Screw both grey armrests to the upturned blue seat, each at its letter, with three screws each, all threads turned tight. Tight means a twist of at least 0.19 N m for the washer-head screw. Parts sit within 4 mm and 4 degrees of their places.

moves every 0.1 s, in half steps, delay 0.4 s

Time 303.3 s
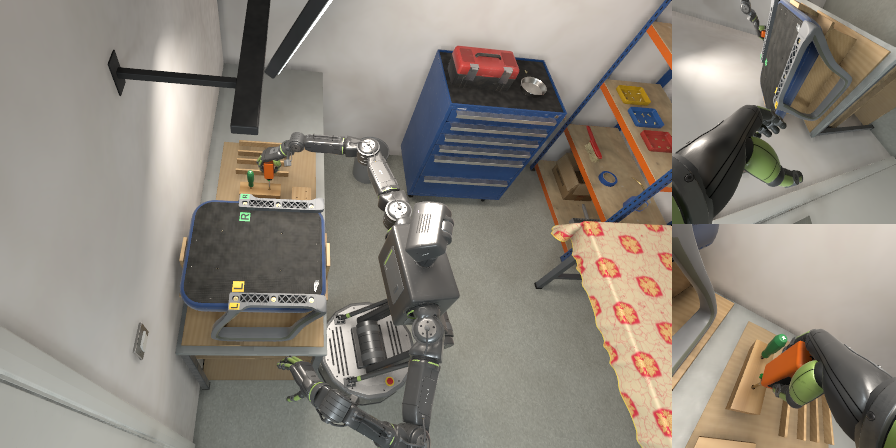C558 R477881549495600495401496515036t511522623i521571625m505574625r487564621l473568609e576822536 L509832313443581491514498401073t515497625i521409626m504409625r487409622l473408608e597830275

R502504498
R502508498
R504514498
R502510500
R502506500
R502504498
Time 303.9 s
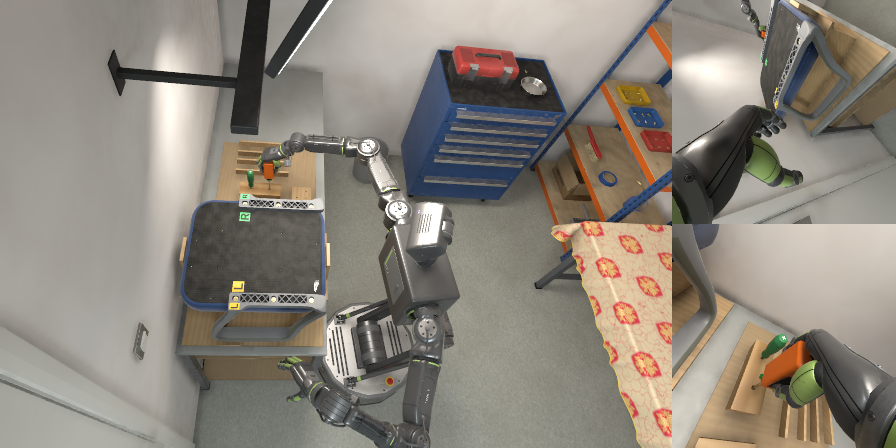C558 R476882549495600495401496515036t511522623i521571625m505574625r487563620l473568609e576823536 L509832313443581491514499401073t515497625i521409626m504409625r487409622l473408608e597830275

R502504496
R502504498
R502506498
R502506498
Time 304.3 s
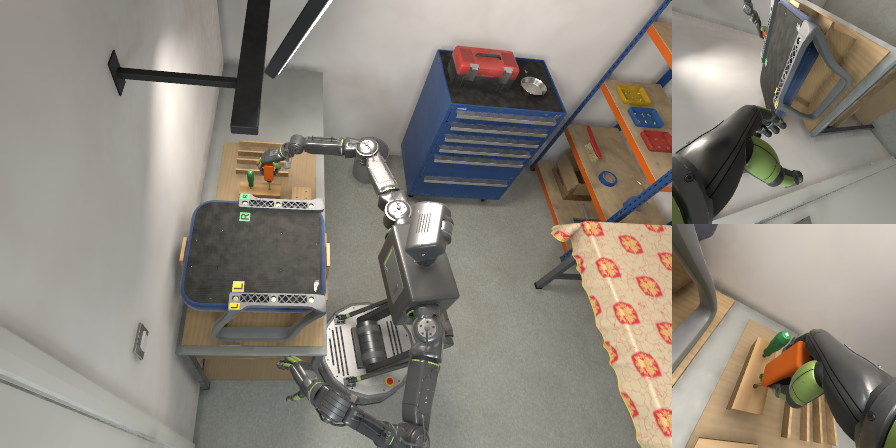C558 R476885549495600495401496515036t511522623i521571625m505574625r487563620l473568609e575823536 L508832313443581491514498401073t515497625i521409626m504409625r487409622l473408608e597830275

R504506498
R504506498
R502506498
R502506498
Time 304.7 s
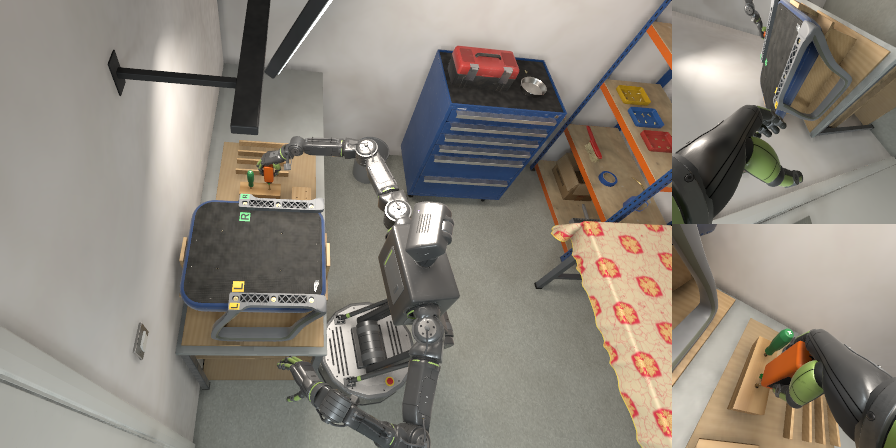C558 R476888549495600495401496515036t511522623i521571625m505574625r487563620l473568609e575823535 L509832313443581491514498401073t515497625i521409626m504409625r487409622l473408608e597830275

R502506498
R502506498
R502506498
R502506498
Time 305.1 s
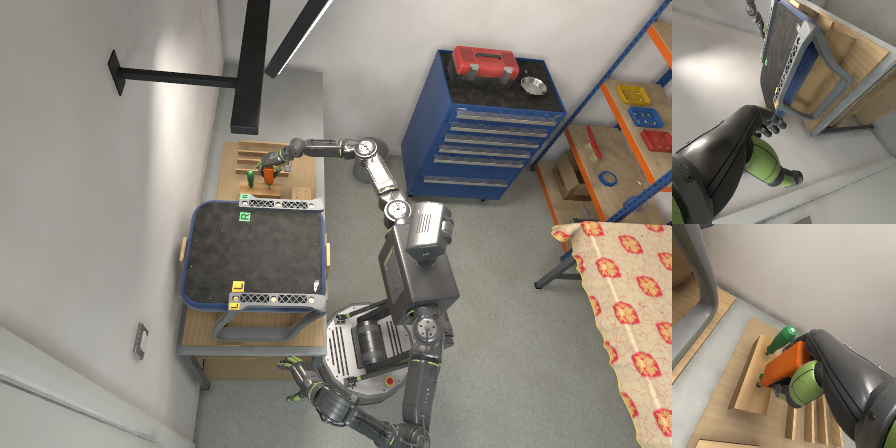C558 R476890549495600495401496515036t511522623i521571625m505574625r487563620l473568609e574824535 L509832313443581491514498401073t515497625i521409626m504409625r487409622l473408608e597830275

R502506498
R502506498
R502506498
R502506498t506543482i500475492r500498500
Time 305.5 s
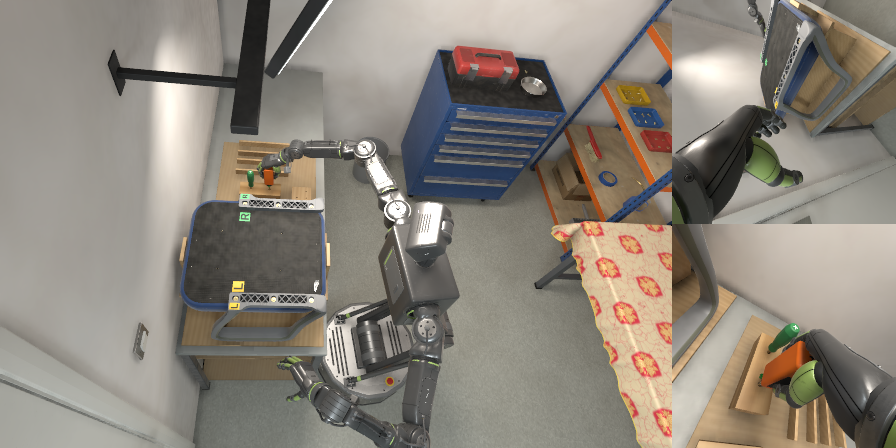C558 R476893549495600495401496515036t511522623i521571625m505574625r487563620l473568609e574824535 L508832313443581491514498401073t515497625i521409626m504409625r487409622l473408608e597830275

R504506498
R504510498
Rt507543482m500485495r500501500
R502496498
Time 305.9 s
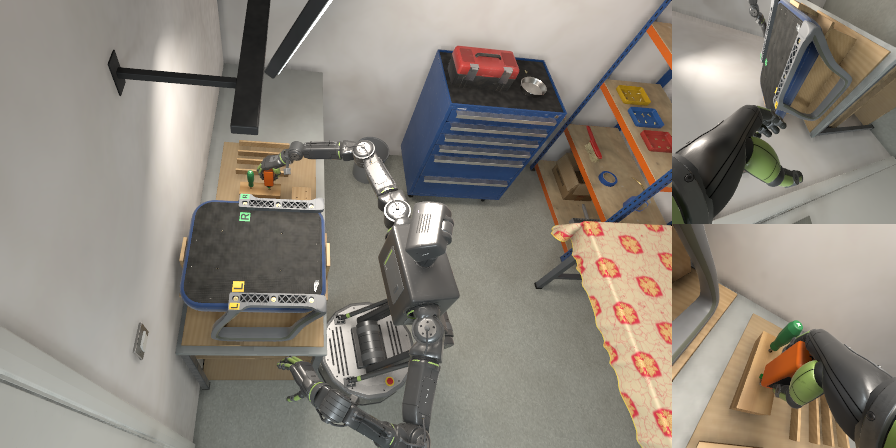C558 R476895549495600495401496515036t511522623i521571625m505574625r487563620l473568609e573825535 L509832313443581491514498401073t515497625i521409626m504409625r487409622l473408608e597830275

hold
Rt510542482r501496499
hold
hold
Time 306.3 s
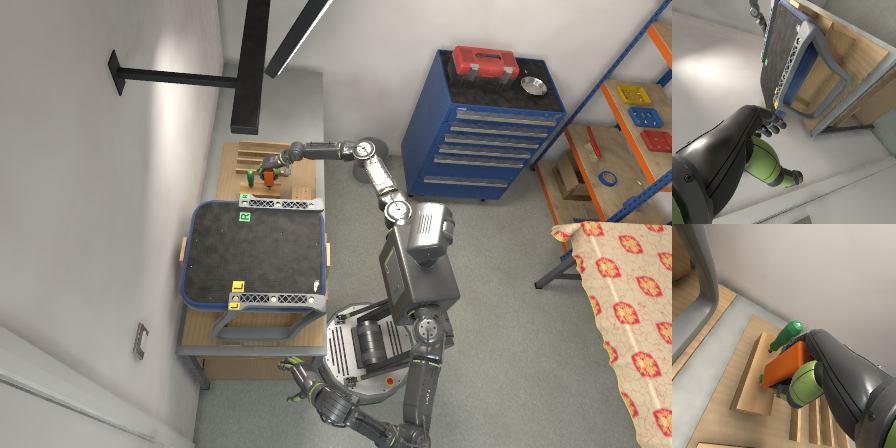C558 R477895549495600495401495515036t508522623i523571625m505575625r487564621l473568609e573825535 L509832313443581491514499401073t515497625i521409626m504409625r487409622l473408608e597830275

Rr500501500
R502498498t504523494i498487497m500492498r500501500
Rt499500500i500499500m500499500r500499500
Rt500498500i500502500m500502500r500502500l500502500
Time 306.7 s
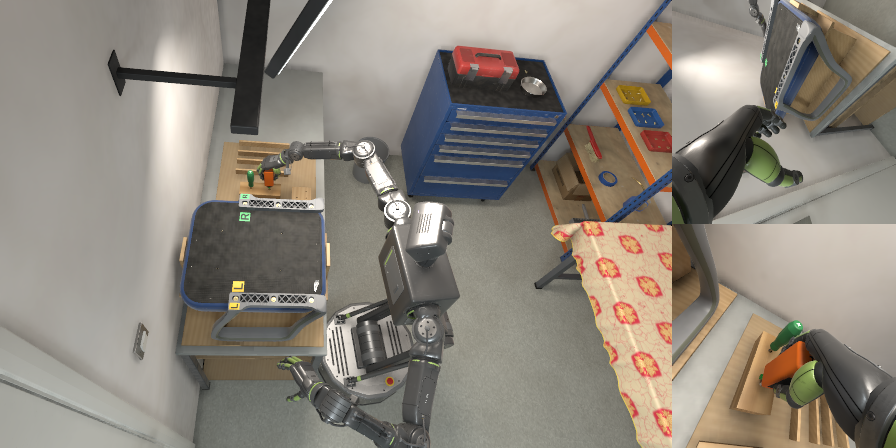C558 R476895549495600495401496515036t510522623i523571625m505575625r488563621l473568609e573825535 L509832313443581491514498401073t515497625i521409626m504409625r487409622l473408608e597830275

Rt500497500i501504500m500504500r500504500l500505500
Rt502490500i500510500m500511500r500515500l500515500
R502498498t504488500i499513500m499511500r500516501l501512500
Rt504493501i498508500m499505500r500515500
Rt503499501i499502500m499498500r500507500l500505500
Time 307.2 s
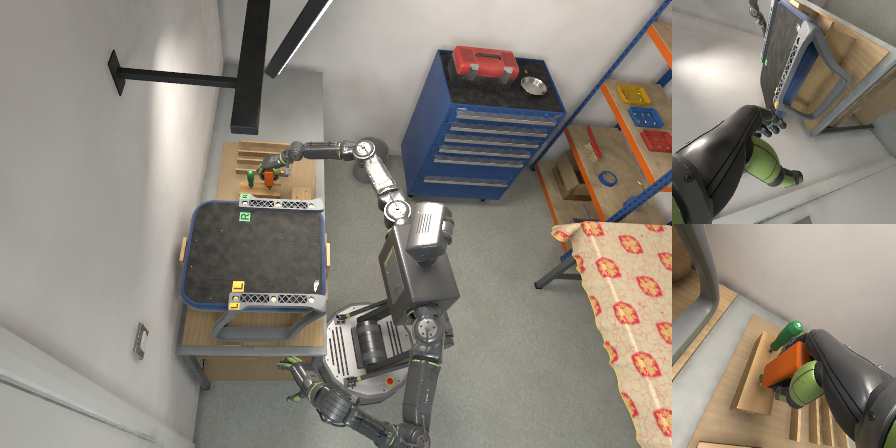C558 R476895549495600495401496515040t509519623i523573625m505576625r487564621l473569609e573825535 L509832313443581491514499401073t515497625i521409626m504409625r487409622l473408608e597830275

R502484498t502501501i499499500m499497500r500504500
R502460498t501501500l499503500
R502438500
R502422500l500501500
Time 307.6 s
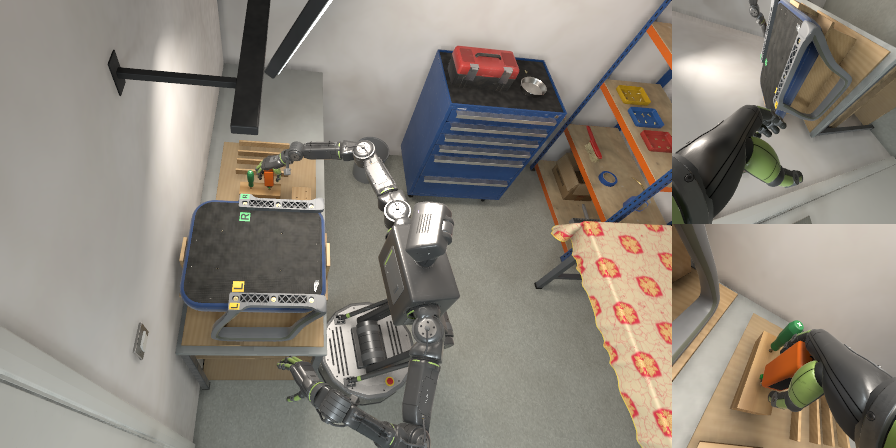C558 R476895549495600495401496515061t513509624i522584625m505586625r487582621l473582609e573825535 L509832313443581491514499401073t515497625i521409626m504409625r487409622l473408608e597830275

R502414500
R502414498
R512416497502500502500
R528416500503500508500
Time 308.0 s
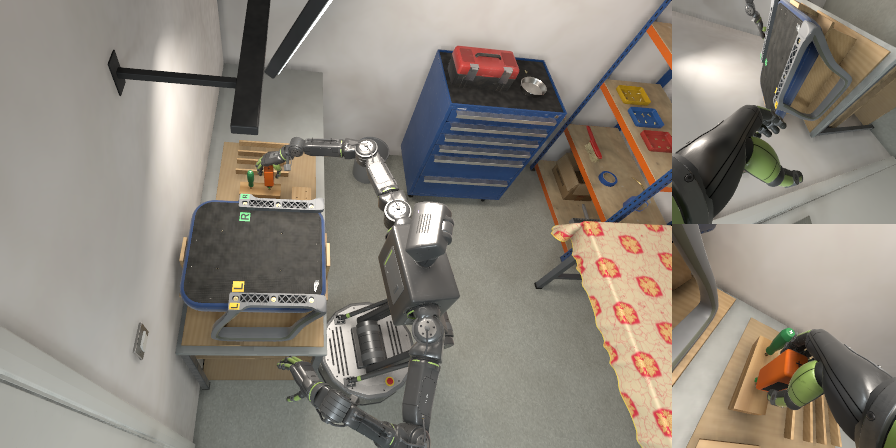C558 R476886549495600495401496515058t515510624i521583625m504583625r487584621l472585609e575824535 L509832313443581491514498401073t515497625i521409626m504409625r487409622l473408608e597830275

R546424502503500516500
R562438502504500524500
R564454500504500524500
R552466499502500518500
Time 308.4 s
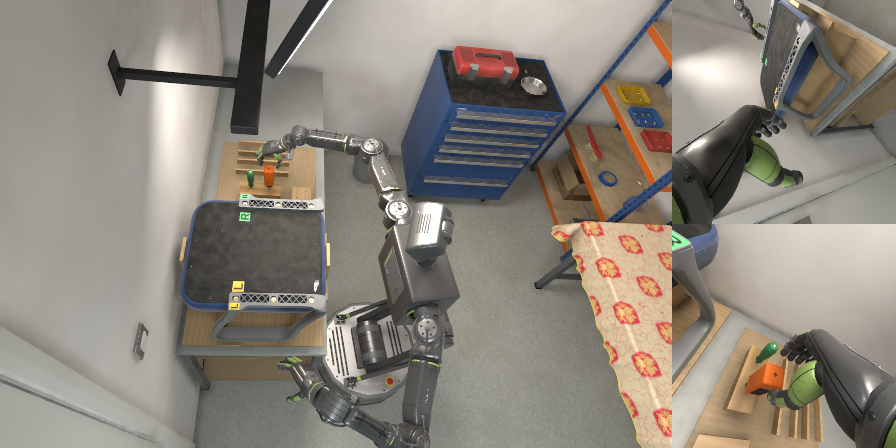C558 R478869549494600496401494515058t515510624i521583625m504583625r487584621l472586609e578821537 L508832313443581491514499401073t515497625i521409626m504409625r487409622l473408608e597830275

R532480499501500512500e544506502
hold
R502498498
hold
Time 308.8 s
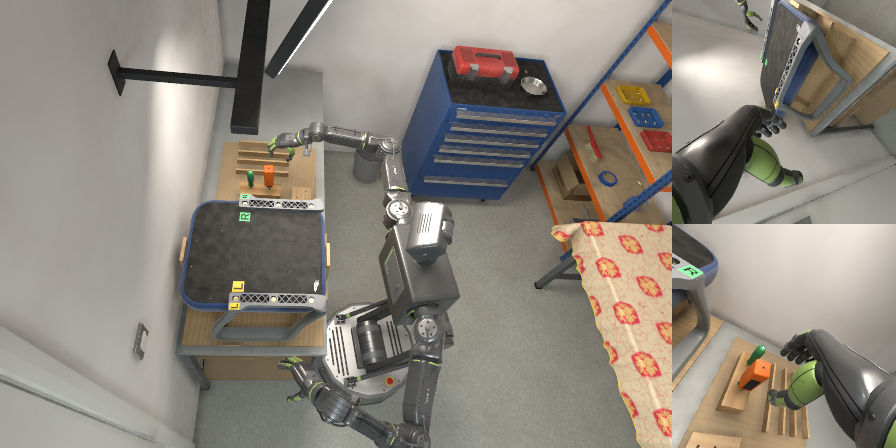C558 R489856549478598499403478515058t515510624i521583625m504583625r487584621l472586609e596820539 L509832313443581491514499401073t515497625i521409626m504409625r487409622l473408608e597830275

hold
hold
hold
R504498500
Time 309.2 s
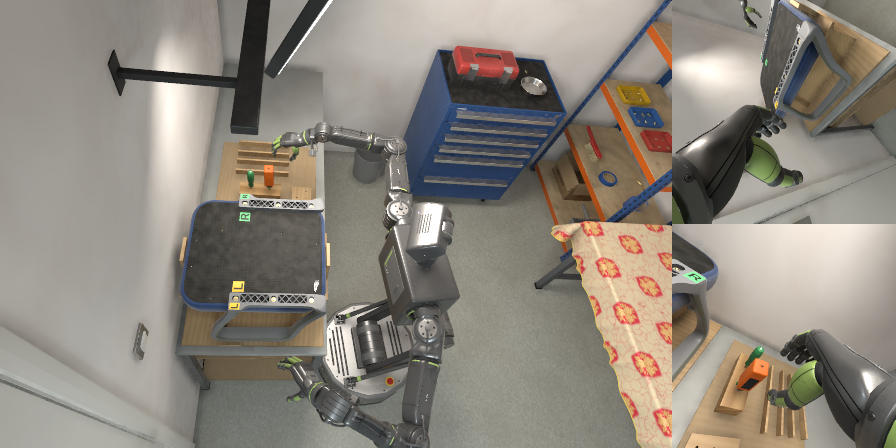C558 R492855549474597499404475514058t515510624i521583625m504583625r487584621l472586609e602821540 L509832313443581491514499401073t515497625i521409626m504409625r487409622l473408608e596830275

hold
hold
hold
hold
